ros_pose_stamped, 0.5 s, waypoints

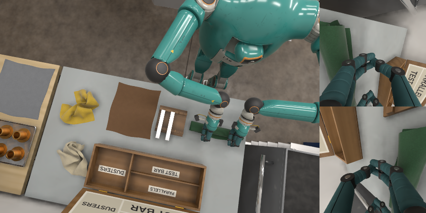R 543 -70 910, 71 1 -70, -70 1 -71, 0, tips 0 -2 143, 12 2 146, -12 2 146. L 542 64 910, 71 -1 -70, 70 -1 71, 0, tips 0 2 143, 12 -3 146, -12 -3 145. Base. Camera 577 -295 1804, -16 -3 -99, -20 98 0
right_pose: {position: {x: 0.5434, y: -0.0703, z: 0.9100}, orientation: {x: -0.651, y: 0.654, z: -0.269, w: 0.276}}
right_gripper: {position: 0.0000}
right_thumb: {thumb_x: 0.0000, thumb_y: -0.0018, thumb_z: 0.1432}
right_index: {index_x: 0.0115, index_y: 0.0019, index_z: 0.1458}
right_middle: {middle_x: -0.0115, middle_y: 0.0023, middle_z: 0.1458}
left_pose: {position: {x: 0.5420, y: 0.0639, z: 0.9101}, orientation: {x: 0.657, y: 0.648, z: 0.271, w: 0.276}}
left_gripper: {position: 0.0000}
left_thumb: {thumb_x: 0.0000, thumb_y: 0.0015, thumb_z: 0.1428}
left_index: {index_x: 0.0115, index_y: -0.0027, index_z: 0.1458}
left_middle: {middle_x: -0.0115, middle_y: -0.0029, middle_z: 0.1451}
base: {forward: 0.0000, left: 0.0000, turn_left: 0.000}

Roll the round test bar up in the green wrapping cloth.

right_pose: {position: {x: 0.5082, y: -0.0703, z: 0.9009}, orientation: {x: -0.670, y: 0.671, z: -0.221, w: 0.226}}
right_thumb: {thumb_x: 0.0000, thumb_y: -0.0041, thumb_z: 0.1433}
right_index: {index_x: 0.0115, index_y: 0.0040, index_z: 0.1467}
right_middle: {middle_x: -0.0115, middle_y: 0.0044, middle_z: 0.1467}
left_pose: {position: {x: 0.5068, y: 0.0644, z: 0.9013}, orientation: {x: 0.672, y: 0.669, z: 0.222, w: 0.229}}
left_thumb: {thumb_x: 0.0000, thumb_y: 0.0056, thumb_z: 0.1435}
left_index: {index_x: 0.0115, index_y: -0.0043, index_z: 0.1461}
left_middle: {middle_x: -0.0115, middle_y: -0.0064, middle_z: 0.1461}
